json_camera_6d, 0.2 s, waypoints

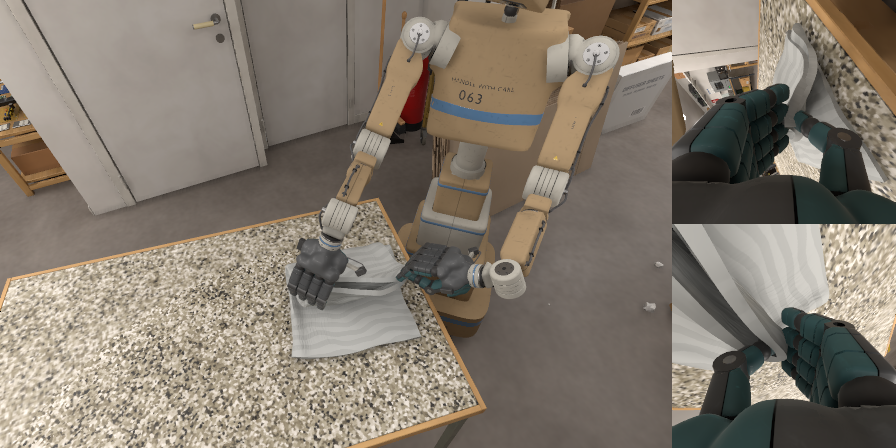R -72 194 1095, -31 80 51, -33 41 -85, 0, tips 0 -19 181, 43 7 184, 14 7 184, -14 7 184, -43 7 184. L 216 129 1121, -74 -1 67, 36 84 41, 1, tips 0 24 179, 43 -3 183, 14 -3 183, -14 -3 183, -43 -3 183. Camera 1049, -3 -67 -74
{"right": {"position": [-0.072, 0.194, 1.095], "rotation": [0.891, 0.432, -0.141, -0.333, 0.410, -0.849], "gripper": 0.000, "thumb": [0.000, -0.019, 0.181], "index": [0.043, 0.007, 0.184], "middle": [0.014, 0.007, 0.184], "ring": [-0.014, 0.007, 0.184], "little": [-0.043, 0.007, 0.184]}, "left": {"position": [0.216, 0.129, 1.121], "rotation": [0.567, -0.548, 0.614, 0.361, 0.836, 0.413], "gripper": 0.001, "thumb": [0.000, 0.024, 0.179], "index": [0.043, -0.003, 0.183], "middle": [0.014, -0.003, 0.183], "ring": [-0.014, -0.003, 0.183], "little": [-0.043, -0.003, 0.183]}}

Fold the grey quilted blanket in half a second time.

{"right": {"position": [-0.076, 0.188, 1.084], "rotation": [0.880, 0.449, -0.157, -0.356, 0.405, -0.842], "gripper": 0.000, "thumb": [0.000, -0.006, 0.177], "index": [0.043, 0.000, 0.182], "middle": [0.014, 0.000, 0.182], "ring": [-0.014, 0.000, 0.182], "little": [-0.043, 0.001, 0.182]}, "left": {"position": [0.213, 0.121, 1.110], "rotation": [0.577, -0.530, 0.621, 0.348, 0.848, 0.401], "gripper": 0.000, "thumb": [0.000, 0.021, 0.178], "index": [0.043, -0.001, 0.182], "middle": [0.014, -0.001, 0.182], "ring": [-0.014, -0.001, 0.182], "little": [-0.043, -0.001, 0.182]}}
